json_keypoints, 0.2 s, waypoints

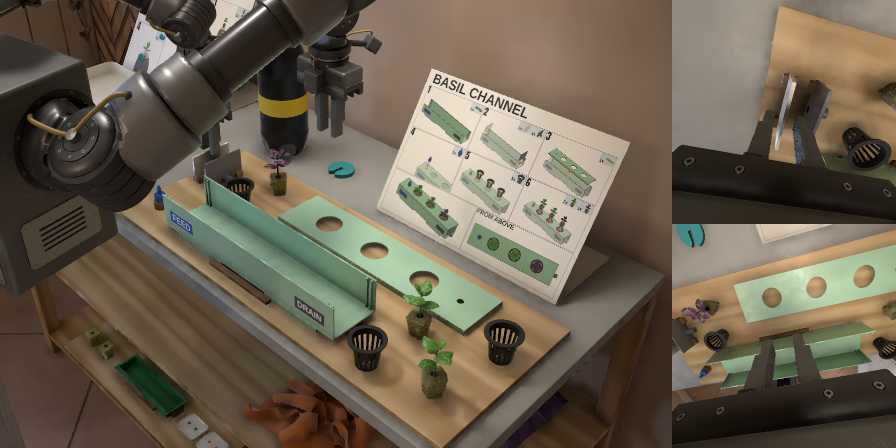R 538 -258 1056, 0 0 -100, -17 -99 0, 24. L 586 87 884, -1 0 -100, -17 -99 0, 24. Base. Camera -425 -947 1682, 67 47 -57, 58 -82 0
{"right": {"points": [538.4, -257.9, 1176.3, 542.2, -236.1, 1056.4, 534.8, -279.2, 1056.3]}, "left": {"points": [586.7, 86.6, 1004.5, 582.1, 65.0, 884.5, 589.7, 108.6, 884.5]}, "base": [0.0, 0.0, 0.000]}

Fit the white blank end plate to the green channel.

{"right": {"points": [537.9, -258.2, 1175.7, 541.7, -236.7, 1055.7, 535.0, -279.9, 1055.7]}, "left": {"points": [585.5, 86.7, 986.4, 581.4, 65.1, 866.3, 588.9, 108.7, 866.4]}, "base": [0.5, 0.0, 0.000]}
